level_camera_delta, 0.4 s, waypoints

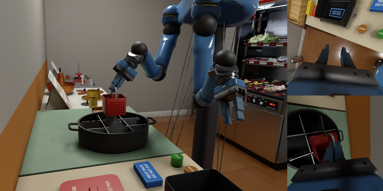R -124 178 971, -47 76 -45, -73 -62 -29, 8. L 294 208 688, -1 79 -61, -46 54 71, 38. Base. Camera 1210, 1 21 98, 100 -4 0

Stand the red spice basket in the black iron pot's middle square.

R498498504499498500492 L498496504499500500500 B500516500
